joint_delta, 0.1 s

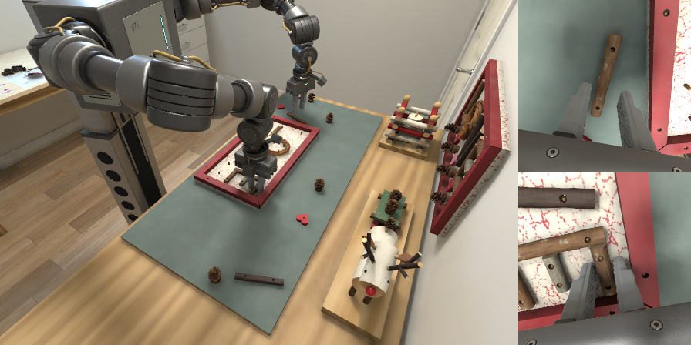R joints 97 28 -118 107 -64 -1 -83, 489 -211 38, 0 0 -100, 95 -33 0, 20. L joints 98 25 -114 88 -69 8 -66, 566 224 70, -1 0 -100, -63 -78 1, 29. Torso joints 752. Base. Camera 619 -780 630, -15 72 -68, 98 21 0

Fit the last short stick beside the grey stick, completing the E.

R507501503507496504506509 L469495492484521478491500
